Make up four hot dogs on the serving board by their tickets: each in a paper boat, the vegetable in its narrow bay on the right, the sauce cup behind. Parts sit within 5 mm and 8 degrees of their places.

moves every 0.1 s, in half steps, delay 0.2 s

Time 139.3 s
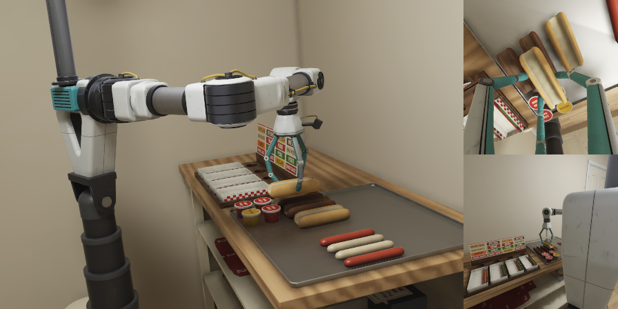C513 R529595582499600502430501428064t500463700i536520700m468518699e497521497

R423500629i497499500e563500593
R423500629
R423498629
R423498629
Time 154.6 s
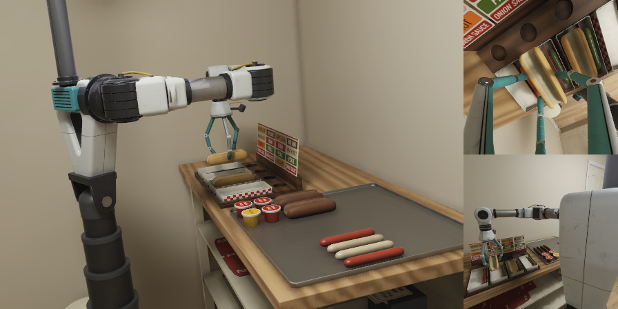C513 R480594688501600501430501428065t500463699i537521700m467518699e508522607

R468530571
R480532542
R491526518
R495518507
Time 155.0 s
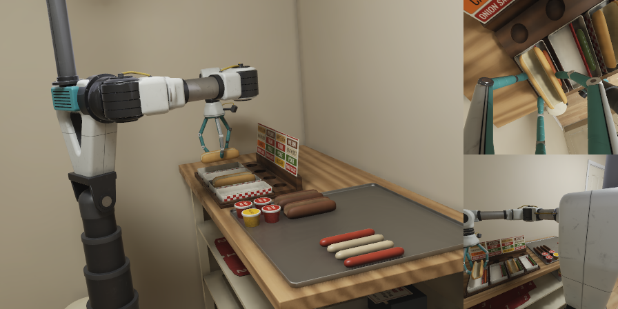C513 R474598704501600501430501428066t500463699i537521700m467518699e500524619

hold
hold
R496500500
hold
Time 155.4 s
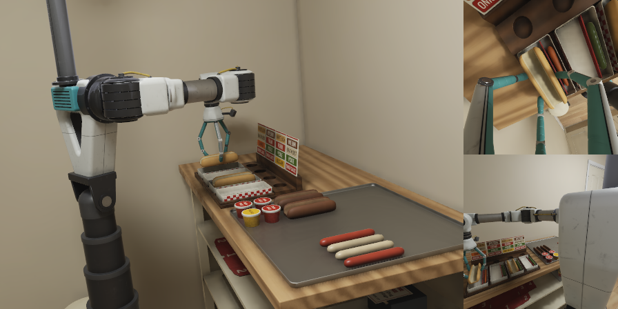C513 R474601706501600502430502428066t500463699i537521700m467518699e499526620

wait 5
R498498499
hold
hold
R496514499
R496528499
R496538499
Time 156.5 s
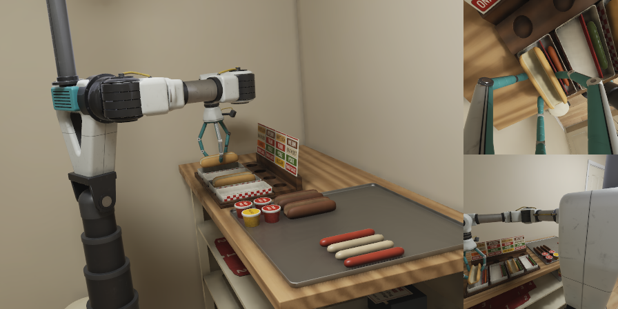C513 R473601706501600502430502428066t500463699i537521700m467518699e499526620

R498534499
R498522499
hold
hold
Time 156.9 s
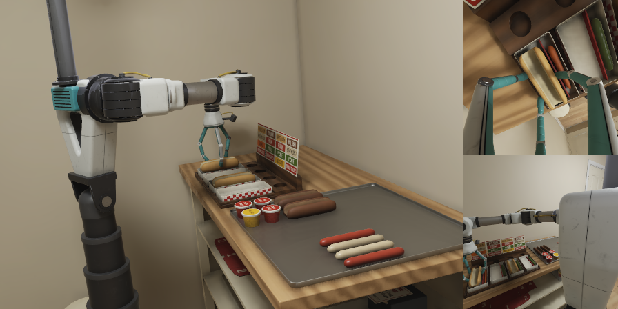C513 R473607706501600502430502428066t500463699i537521700m467518699e499529620

hold
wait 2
Ri498499500
Ri500500501m500500501
Rt500499500i501500500m499501500
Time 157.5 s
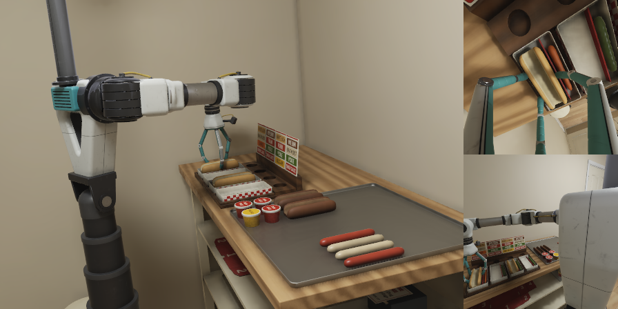C513 R473608706501600502430502428066t500463699i537521700m467518699e499529619

Rt500498500i501501500m498501500
Rt500497500i502501499m497502500
Rt500496500i502501500m496502500
Rt500492500i506503500m491506500
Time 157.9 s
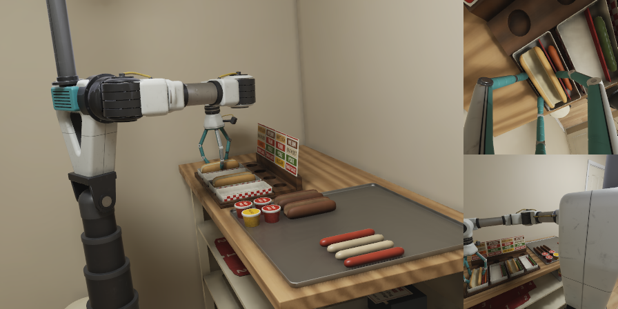C513 R474608706501600502430502428069t500461699i539522700m466519699e499529619

Rt500493500i504502500m490506500
Ri501501499m491506500
hold
R497488501m501500500
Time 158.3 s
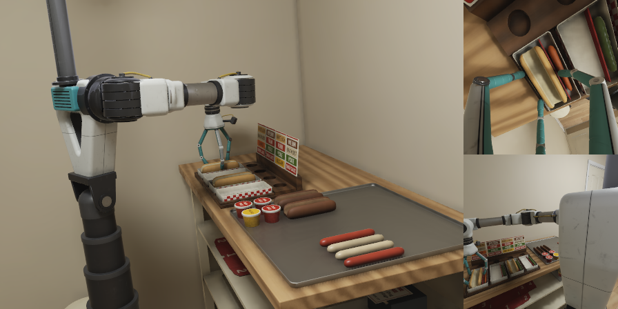C513 R473608706501600502430502428085t500453699i543524700m456525699e499529619

R497468501m503498500
R502450488m504498500
R509438465
R524444432
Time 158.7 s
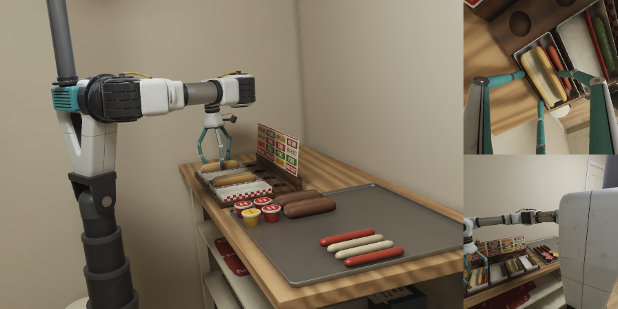C513 R474604706501600502430502428084t500453699i542524699m457524699e499527619

R536460400
R544478378
R549490365e563492374
R551496361e557492368
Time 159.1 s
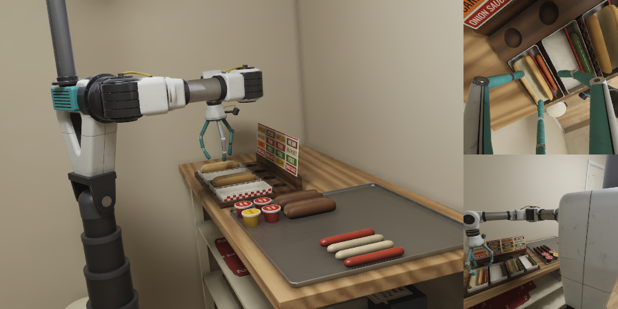C513 R479597692501600502430502428083t500453699i542524699m458524699e508524607

R551498361
R551500361
R550498363
R551498361
